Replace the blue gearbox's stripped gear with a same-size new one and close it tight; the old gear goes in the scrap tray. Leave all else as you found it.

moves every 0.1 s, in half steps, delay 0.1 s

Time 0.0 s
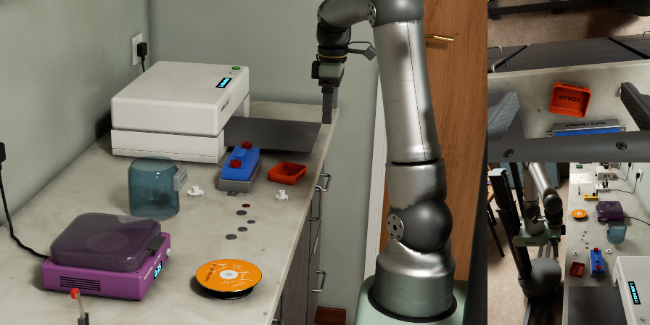C522 R553655693500600500480500402110e572578606

hold
R478506503
R446514510
R418520513
R405524515500500500460
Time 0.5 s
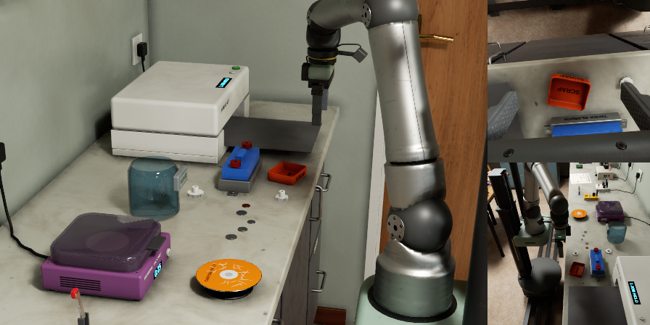C522 R545657694500600500480500402110e569579608

R398526515500500500460
R398526517500500500460
R398526517500500500466
R396526516
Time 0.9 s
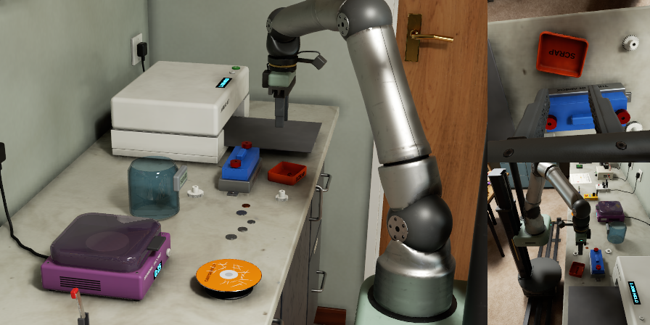C522 R523663698500600500480500402036e559584616

R405524515
R420520513
R449512508
R478506503
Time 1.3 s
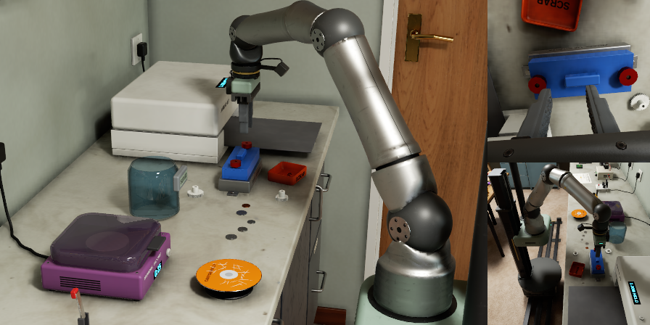C522 R503668701501600500480500402036e548593623

hold
hold
hold
hold
R502502507500546500500
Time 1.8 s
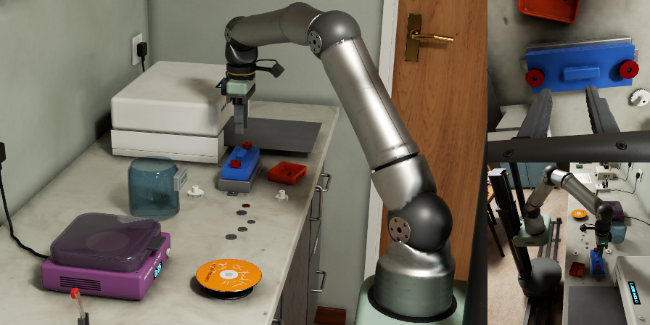C522 R502668701500600500480500402036e547594624

R504506512500594500500
R504510514500608500500
R504508514502608501500
R503508516500610500500
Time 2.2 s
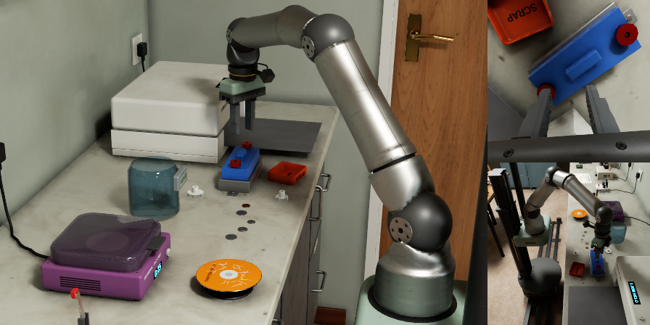C522 R503669704500600500424500435036e544596624

R506508515500610500500
R506512515500610500500
R504510514500610500500
R504510514500610500500
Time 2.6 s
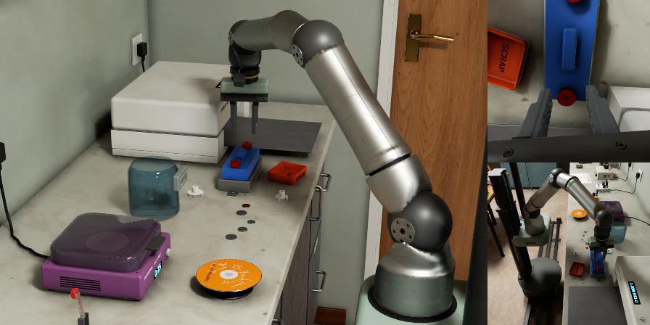C522 R504671707500600500401500515036e539599624

R504510514500610500500
R503510511500608500500
R503512511500608500500
R503512511500610500500
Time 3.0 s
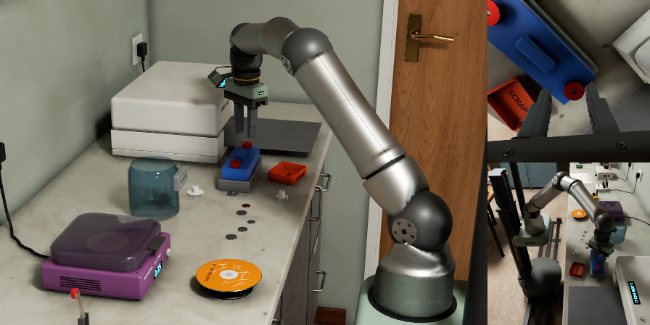C522 R504674710500600500446500584036e534603625

R504512512500610500500
R501514509500610500500
R502516507502610501500
R501518503500608500500
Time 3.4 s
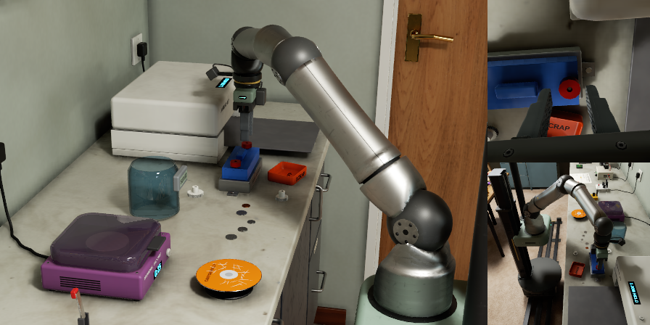C522 R505677712500600500528500596036e529607626

R500516500500604500500
R500522500500582500500
R500524500500554500500e478518495
R500516500500528500500e484514497
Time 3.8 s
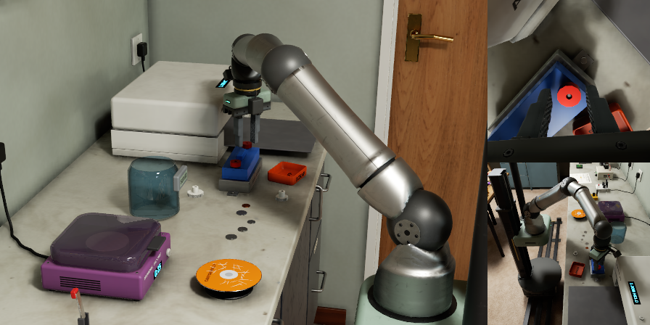C522 R505681712499600500583500556036e525611624

Re496504499
hold
hold
R500500500501500498464
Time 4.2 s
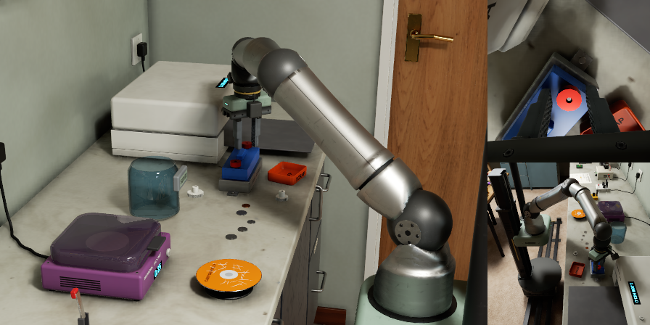C522 R505682712499600500587500550036e523612624

hold
hold
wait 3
R500500500500452500500
R500500500500406500500
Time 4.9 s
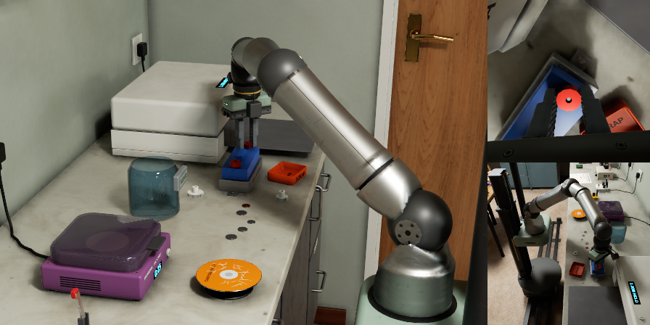C522 R505682712500600500587500549025e523613624

R500500500500392500500
R500500500500392500500
R500500500500392500500
R500500500500392500500
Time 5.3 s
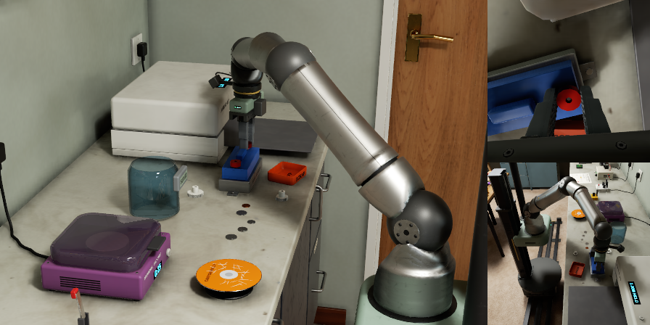C522 R505682712500600500527500596025e527609625

R500500500500392500500
R500500500498392499500
R499500502498392499500
R499500502500392500500
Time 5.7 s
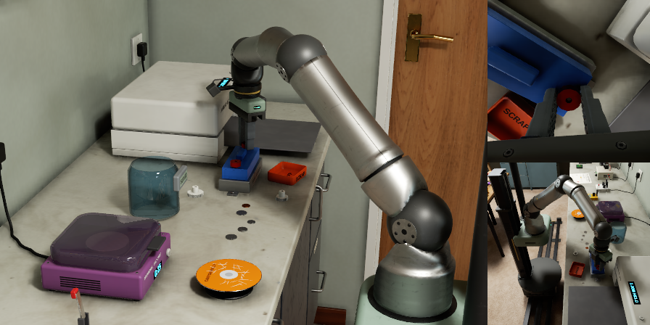C522 R505682712500600501447500585025e532606627

R499500502500392500500
R499500502500392500500
R499500502500392500500
R499500502500392500500
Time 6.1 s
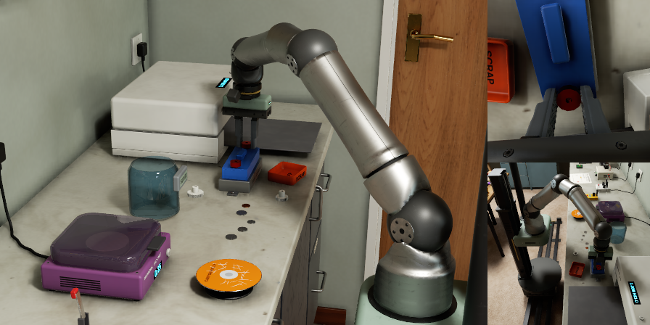C522 R505682712500600501402500517025e538604630

R499500502500392500500
R499500502500392500500
R499500502500392500500
R499500502500392500500
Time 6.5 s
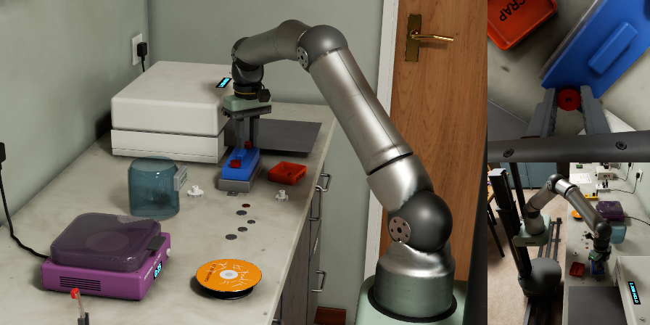C522 R505682712500600501421500439025e543602632

R499500502500392500500
R497500501500392500500
R497500501500392500500
R497500501500392500500
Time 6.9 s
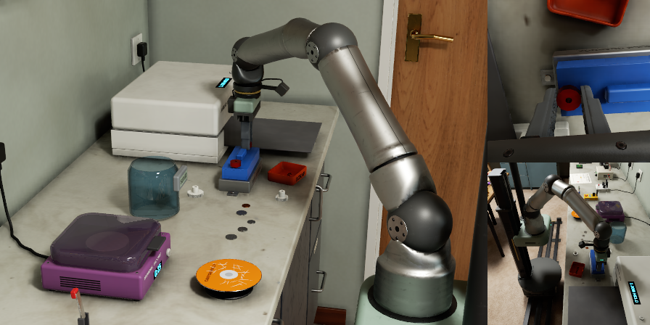C522 R505682712500600500493500400025e547602635

R497500501500392500500
R497500501500392500500
R497500501500392500500
R498500499500392500500
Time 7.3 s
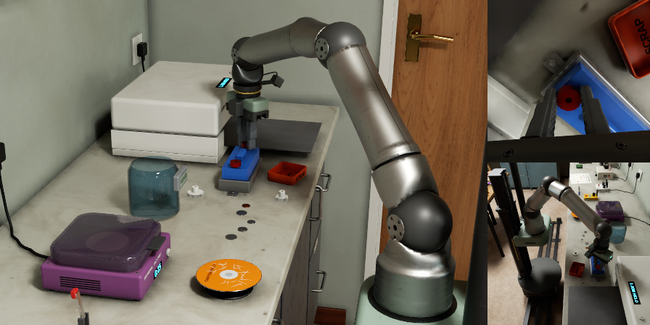C522 R505682712500600500569500428025e552602638

R498500499500390500500
R498500499500390500500
R500500500500392500500
R500500500500400500500
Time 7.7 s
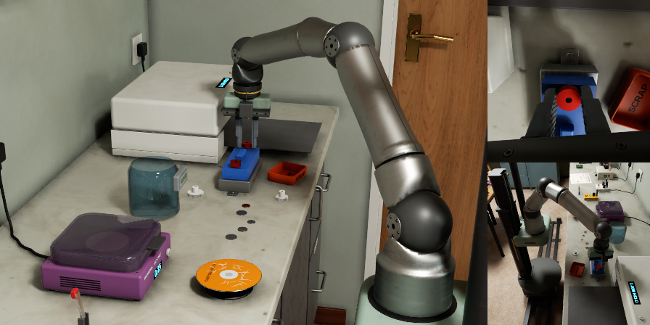C522 R505682712500600501600500504025e557603640

R500500500500438500500
hold
hold
hold
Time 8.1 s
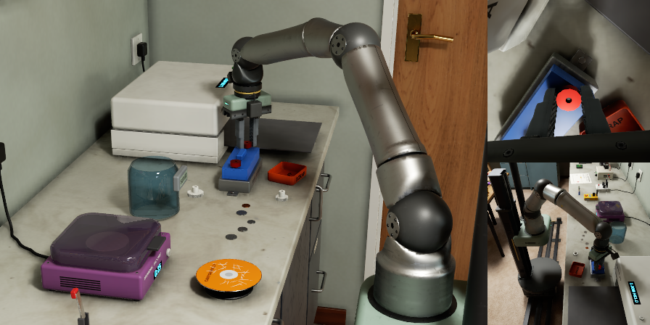C522 R505682712500600501587500550025e559603642

R500500500500500500510
R500500500500500500508
hold
hold
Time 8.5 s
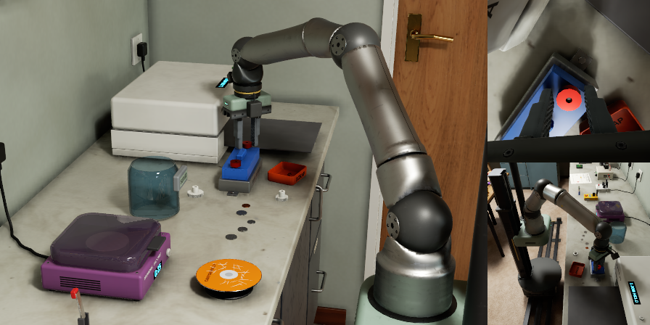C522 R505682712500600501587500550033e559603642

R500500500500524500500
R500500500500568500500
R500500500500598500500
R500500500500604500500
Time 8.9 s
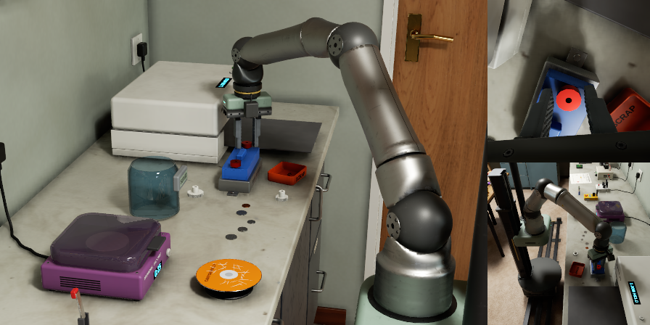C522 R505682712500600501598500517033e558603641

R500500500500606500500
R500500500500606500500
R500500500500606500500
R500500500500606500500
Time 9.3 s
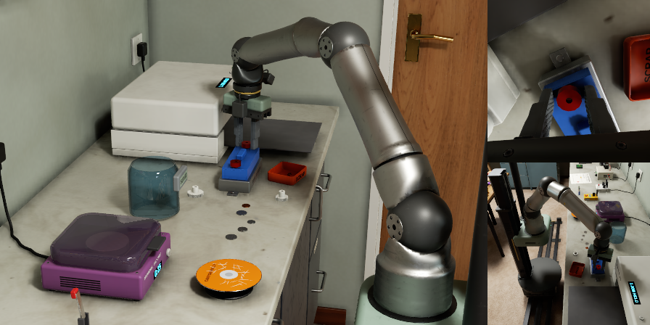C522 R505682712500600501580501440033e553602638

R500500500500606500500
R500500500500606500500
R500500500500606500500
R500500500500606500500e473504487
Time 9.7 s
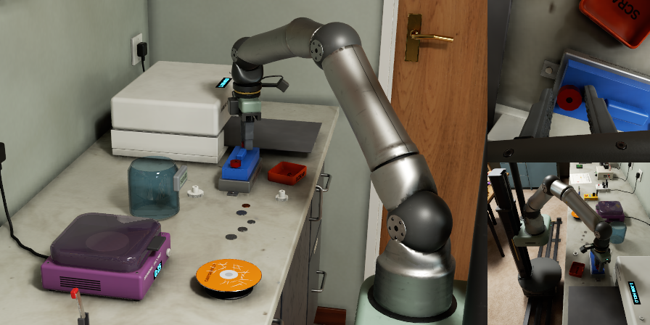C522 R505682712500600501510501401033e549602636

R500500500500606500500
R498500499500604500500
R500500500499604502500
R500500500499606502500
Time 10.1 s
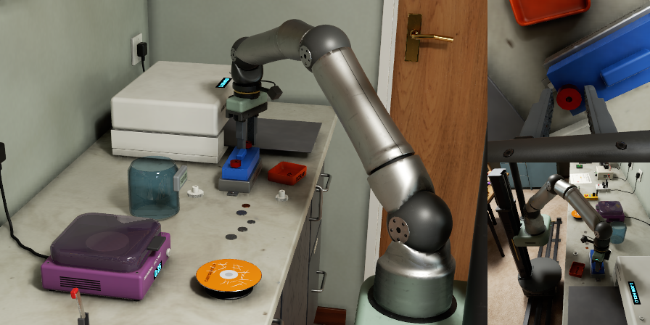C522 R505682712500600501435500424033e544603633

R502500501500606500500
R500500500500606500500
R500502500500606500500
R500502500498606499500
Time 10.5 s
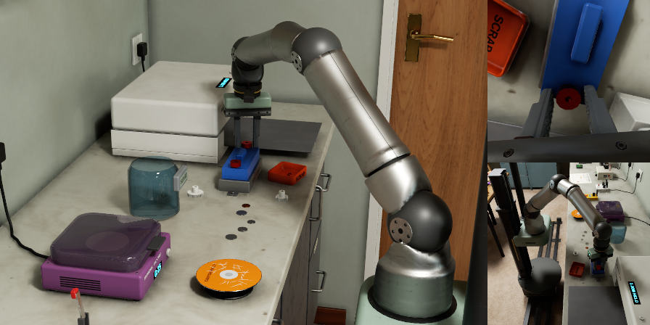C522 R505682712500600501400500496033e539603631

R500500500500606500500
R500498500500606500500
R500500500500606500500
R500502500500606500500
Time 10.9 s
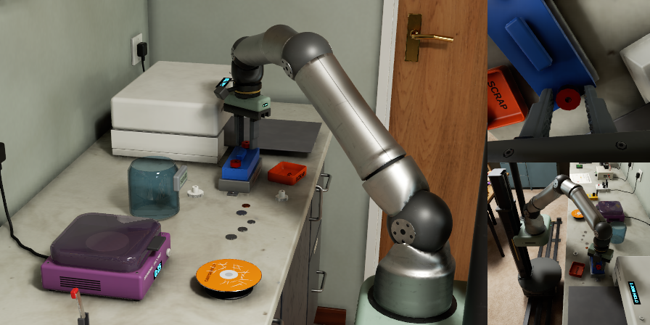C522 R505682712500600500429500571033e534605629

R501500498500606500500
R500500500500604500500
R500502500500606500500
R500500500500606500500
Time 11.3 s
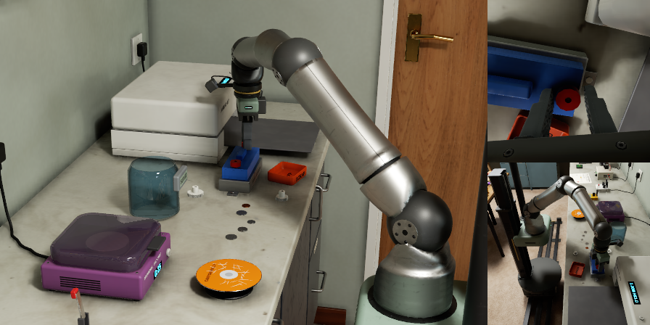C522 R505682712500600500503500600033e530608627

R500500500500606500500
R500500500500606500500
R500500500500606500500e473518491
R500500500500606500500
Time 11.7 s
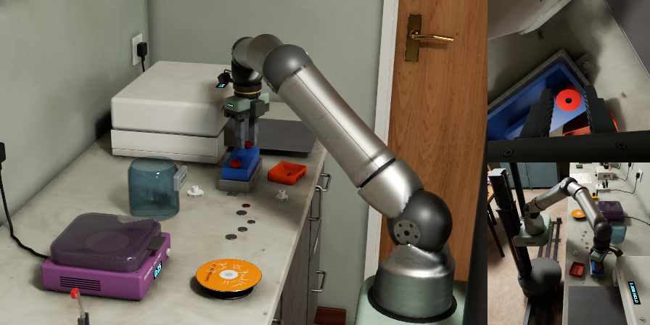C522 R505682712500600500575500566033e525611625

R498500499500580500500
R502500501500538500500
hold
hold
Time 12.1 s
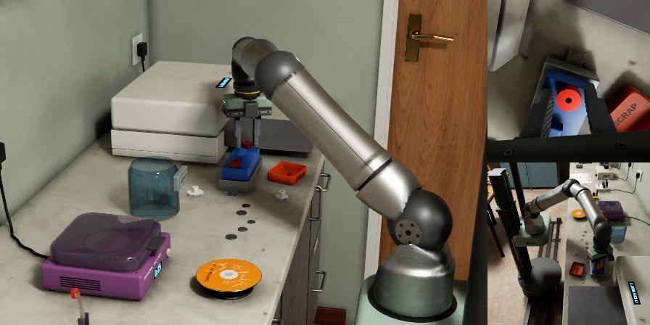C522 R505682712500600500597500524033e521614624

R500500500500498500467
hold
R500500500
hold
R500500500500476500500
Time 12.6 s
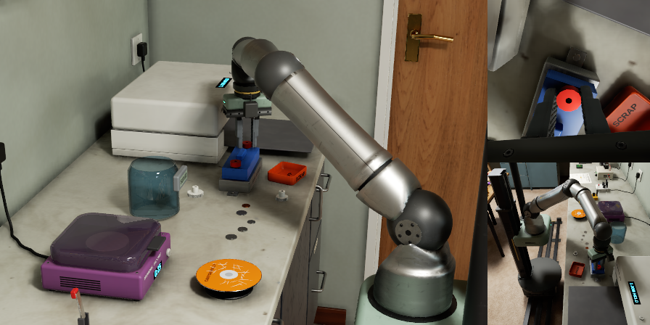C522 R505682712500600500597500524025e521614624

R500500500500432500500
R500500500500404500500
R500500500500396500500
R500500500500394500500
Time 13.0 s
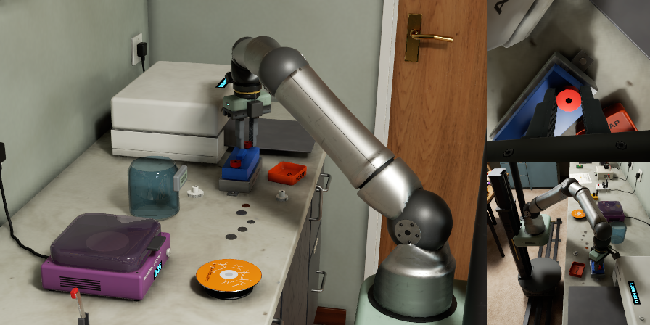C522 R505682712500600500577500563025e524611625

R500500500500394500500
R500500500500394500500
R500500500500394500500
R500500500500394500500
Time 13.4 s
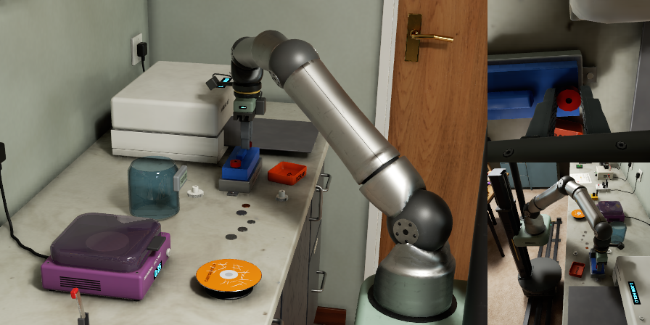C522 R505682712500600500506500600025e529608626

R499500502500394500500
R499500502500394500500
R499500502500394500500
R499500502499394502500
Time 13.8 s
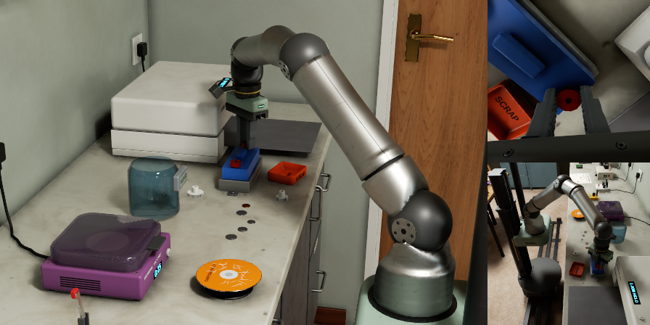C522 R505682712500600500431500572025e534605628

R499500502499394502500
R499500502500394500500e515496507
R499500502500394500500
R499500502500394500500
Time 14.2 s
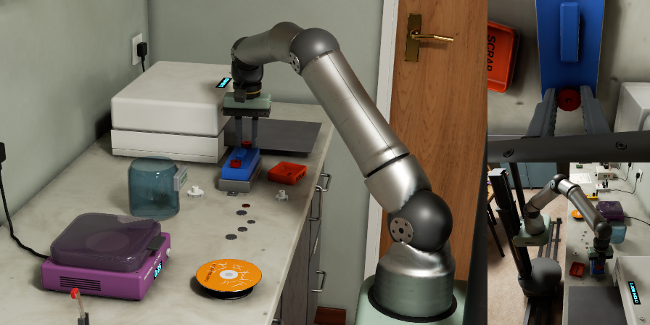C522 R505682712500600500400500499025e538604630

R499500502500394500500
R499500502500394500500
R499500502500394500500
R497500501500394500500
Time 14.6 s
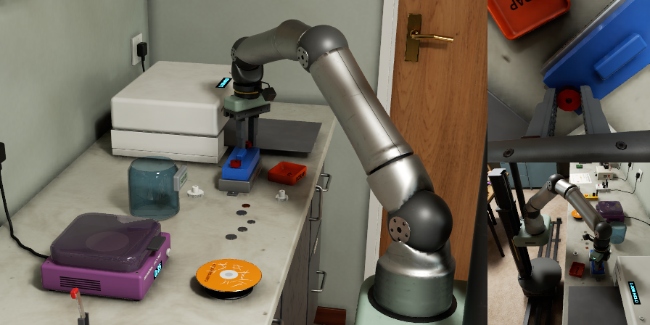C522 R505682712500600500433500426025e543602633

R497500501500394500500
R497500501500394500500
R497500501499394502500
R497500501499394502500
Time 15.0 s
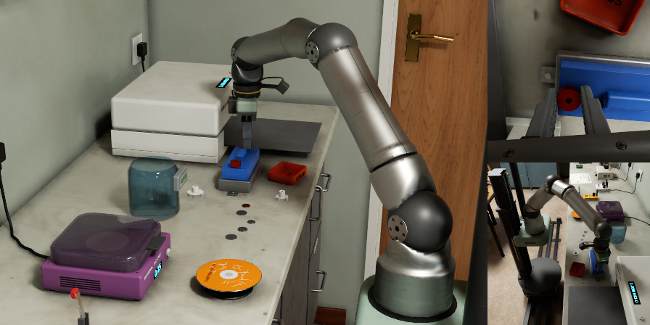C522 R505682712500600500508500400025e547602635

R497500501500394500500
R498500499500394500500
R498500499500394500500
R498500499500394500500
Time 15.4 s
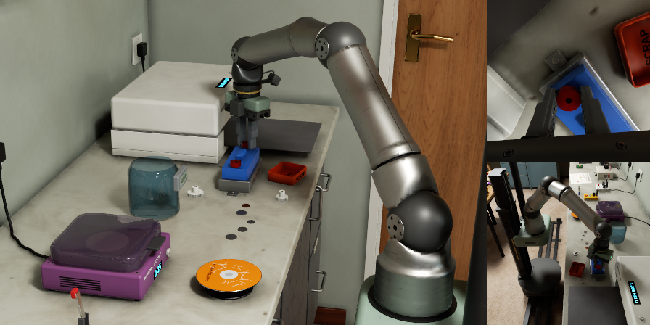C522 R505682712500600501578500438025e552602638

R498500499498394499500
R498500499498394499500
R498500499500394500500
R500500500500420500500
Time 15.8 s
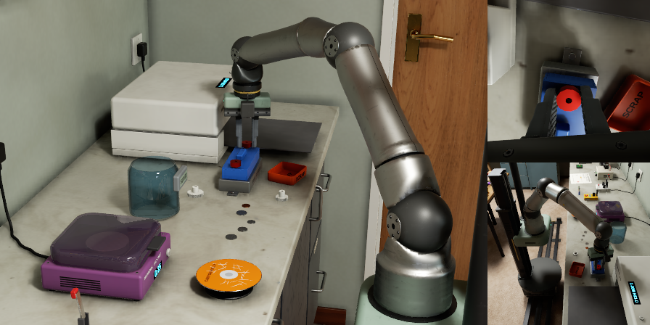C522 R505682712500600500599500515025e557603641

R500500500500462500500
hold
hold
R500500500500502500510
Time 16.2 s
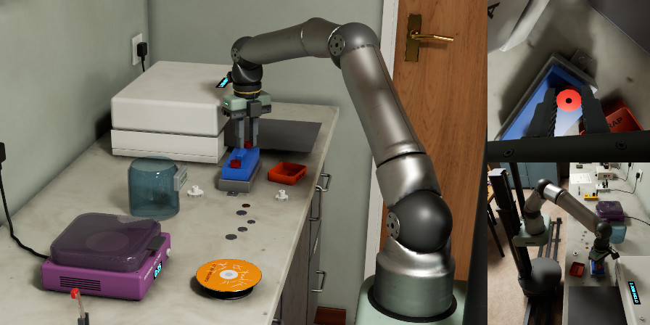C522 R505682712500600501586500550025e559603642

R500500500500502500508
R500500500500508500500
R500500500500546500500
R498500499500586500500
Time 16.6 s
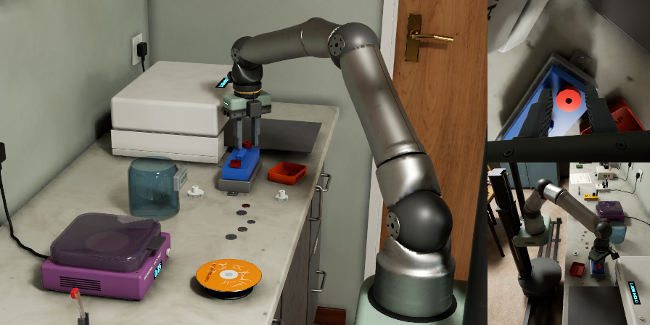C522 R505682712500600500588500548035e558603642

R500500500500602500500
R500500500500604500500
R500500500500606500500
R500500500500606500500
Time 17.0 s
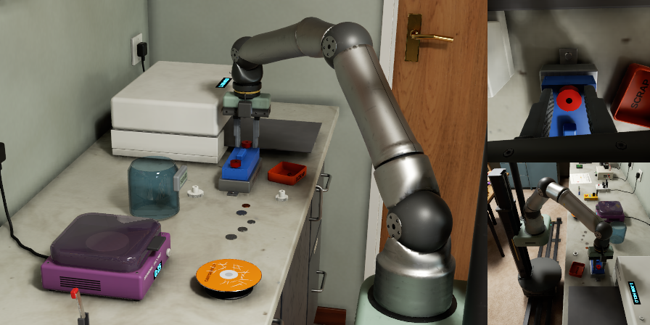C522 R505682712500600500597500477033e554602639

R502498501500606500500
R500500500500606500500
R500500500500606500500
R500500500500606500500
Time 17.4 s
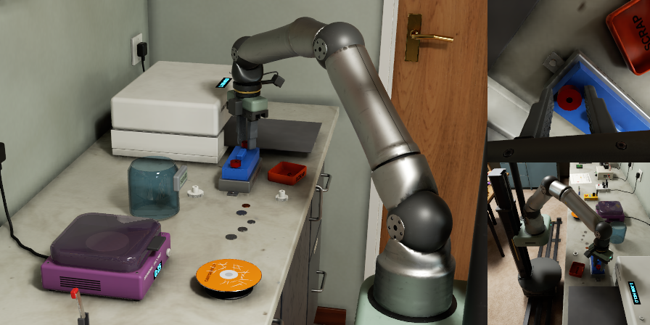C522 R505682712500600500550500413033e550602637

R500500500500606500500
R500502500500606500500
R500500500500606500500
R500500500500606500500
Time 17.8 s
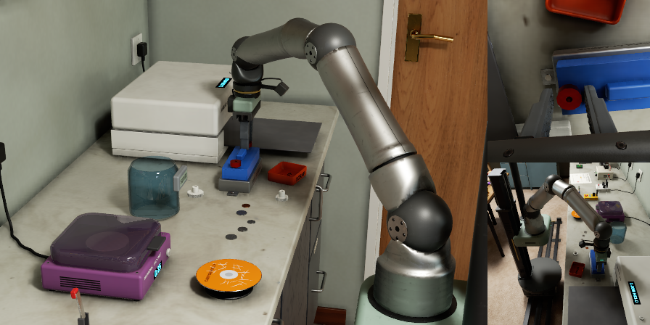C522 R505682712500600500470500405033e546602634

R500500500500606500500
R500500500500606500500
R500500500500606500500
R500500500500606500500
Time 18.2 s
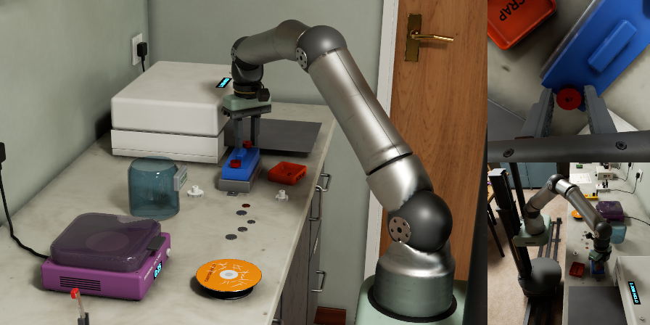C522 R505682712500600501410500457033e541603632

R500500500500606500500
R500500500500604500500
R500500500500606500500
R500500500500606500500
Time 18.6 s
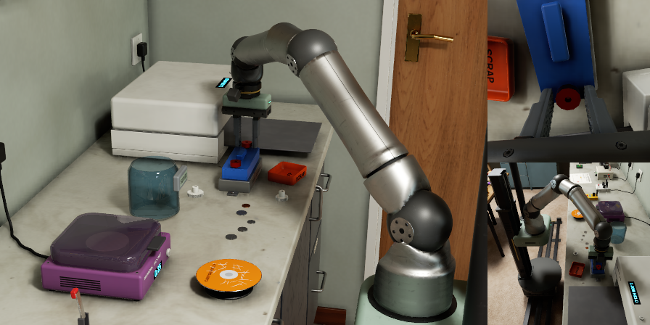C522 R505682712500600500407500536033e536604629

R500502500500606500500
R500502500500606500500
R500500500500606500500e475512487
R500500500500604500500
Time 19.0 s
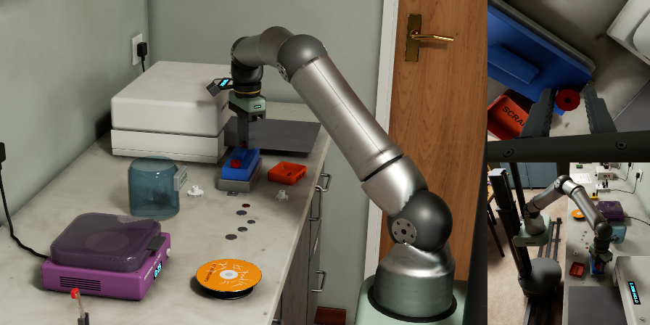C522 R505682712500600500464500593033e532607628

R500500500500604500500
R502500501500606500500
R500500500500606500500
R500500500502606501500
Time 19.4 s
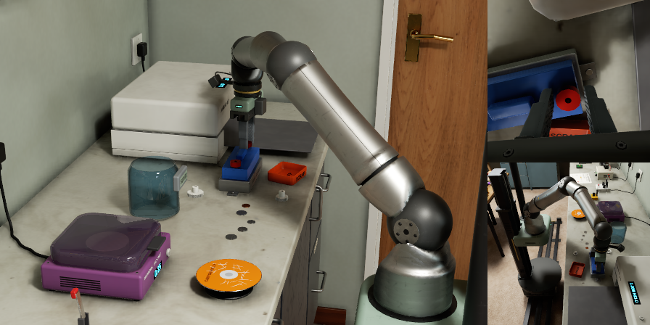C522 R505682712500600500543500590033e526610626

R500500500500606500500
R500500500500598500500
R500500500500560500500
R501500498500520500500
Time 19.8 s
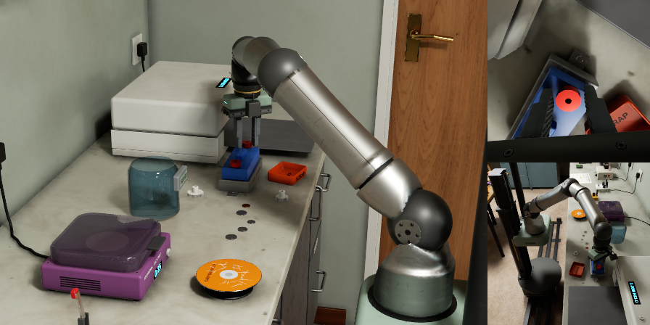C522 R505682712500600500595500533033e522613624

R500500500
R498500499500500500468
hold
hold
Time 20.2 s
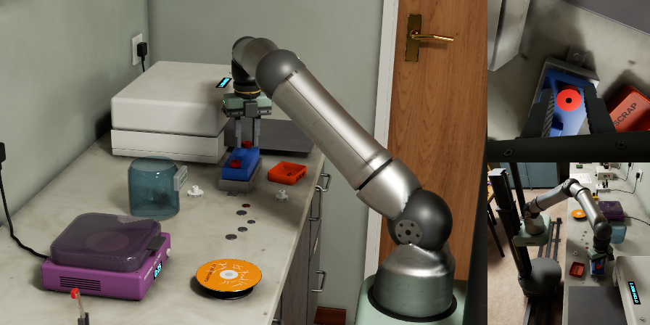C522 R505682712500600500597500524025e522613624

hold
R500500500500492500500
R500500500500454500500
R500500500500414500500e511492504
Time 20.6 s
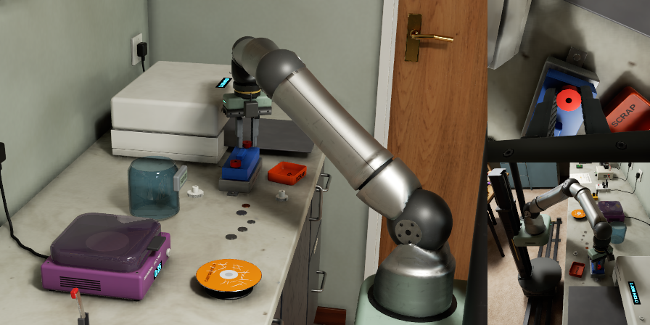C522 R505682712500600500595500531025e522613624

R500500500500396500500
R500500500501394498500
R500500500500394500500
R500500500500394500500
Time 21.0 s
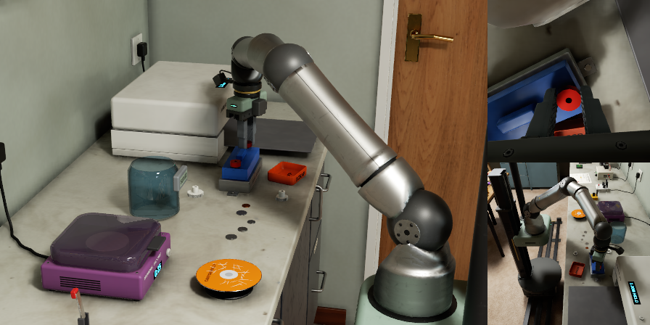C522 R505682712500600500545500589025e525610625

R500500500500394500500
R500500500500394500500
R499500502500394500500
R499500502500394500500
